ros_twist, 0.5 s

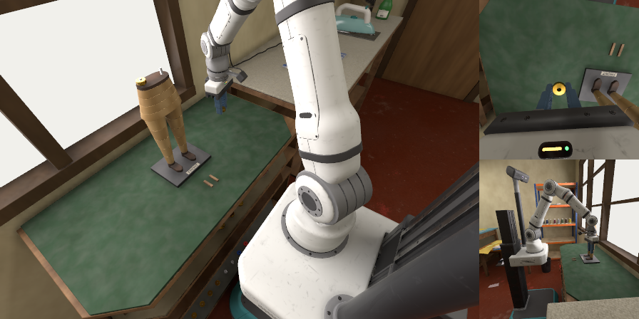R 515 -201 941, 0 0 -100, -20 98 0, 25. Base. Camera 48 319 1443, 40 -53 -75, -81 -58 -2

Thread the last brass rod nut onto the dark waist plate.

twist: {linear: {x: 0.057, y: 0.100, z: 0.201}, angular: {x: 0.00, y: 0.01, z: 1.14}}
gripper: {position: 0.018}
cmd_vel: {linear: {x: 0.000, y: 0.000}, angular: {z: 0.000}}
